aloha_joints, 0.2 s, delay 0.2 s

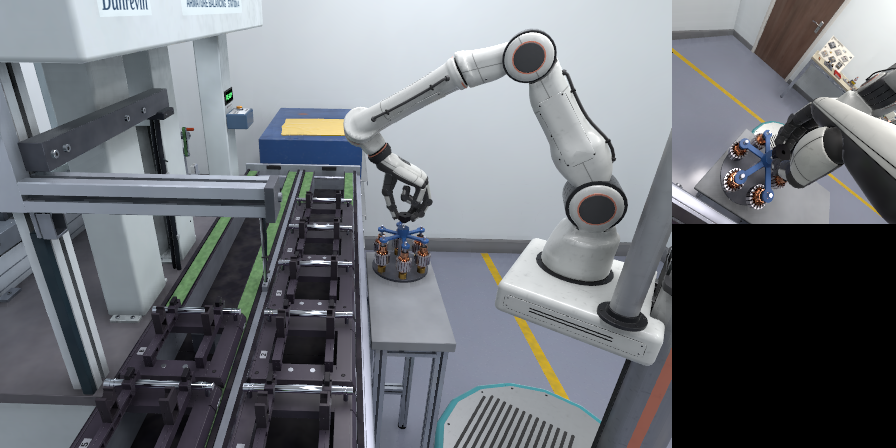R joints -16 27 96 -158 -113 16, 509 50 964, -1 0 -100, -76 -65 1, 25, tips 21 44 175, 34 89 177, 9 92 178, -15 61 79, -31 60 72. Torso joints 523. Base. Camera -21 1088 1494, 54 -72 -44, -80 -60 1
[-0.277, 0.464, 1.676, -2.751, -1.970, 0.281, 0.18, 0.021, 0.044, 0.175, 0.034, 0.089, 0.177, 0.009, 0.092, 0.178, -0.015, 0.061, 0.079, -0.031, 0.060, 0.072, 0.523, 0.000, 0.000, 0.000]

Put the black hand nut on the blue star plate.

[-0.277, 0.508, 1.646, -2.736, -2.004, 0.296, 0.07, 0.022, 0.075, 0.164, 0.031, 0.074, 0.172, 0.009, 0.074, 0.171, -0.015, 0.062, 0.079, -0.031, 0.060, 0.072, 0.523, 0.000, 0.000, 0.000]
